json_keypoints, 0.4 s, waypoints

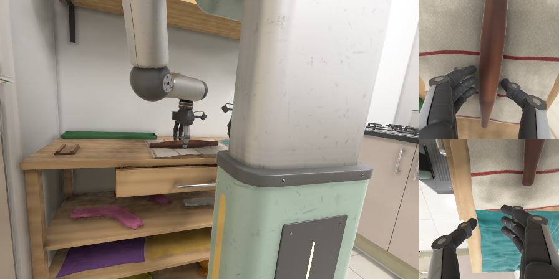R 412 -197 868, 5 1 -100, 100 8 5, 43, tips 0 -31 145, 23 30 146, 0 30 146, -23 30 146. L 488 28 826, 10 0 -100, -100 -2 -10, 45, tips 0 31 144, 23 -32 146, 0 -32 146, -23 -32 146. Base. Camera -362 238 1014, 92 -36 -19, -35 -93 8
{"right": {"points": [406.0, -198.1, 987.5, 380.0, -199.2, 866.2, 443.2, -194.5, 869.1], "thumb": [0.0, -31.4, 144.6], "index": [23.0, 29.7, 146.4], "middle": [0.0, 29.7, 146.4], "ring": [-23.0, 29.7, 146.4]}, "left": {"points": [476.3, 28.7, 945.0, 455.6, 27.8, 822.4, 520.4, 29.1, 828.8], "thumb": [0.0, 30.8, 144.0], "index": [23.0, -31.7, 146.3], "middle": [0.0, -32.0, 146.1], "ring": [-23.0, -32.1, 146.0]}, "base": [0.0, 0.0, 0.000]}

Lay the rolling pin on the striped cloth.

{"right": {"points": [406.2, -197.8, 987.6, 379.8, -198.9, 866.2, 443.6, -194.1, 869.2], "thumb": [0.0, -31.4, 144.7], "index": [23.0, 29.8, 146.4], "middle": [0.0, 29.8, 146.4], "ring": [-23.0, 29.8, 146.4]}, "left": {"points": [477.0, 28.6, 943.1, 456.0, 27.6, 820.4, 522.1, 29.0, 827.1], "thumb": [0.0, 30.9, 144.8], "index": [23.0, -29.6, 146.1], "middle": [0.0, -30.3, 146.3], "ring": [-23.0, -29.0, 146.0]}, "base": [-0.1, 0.0, 0.000]}
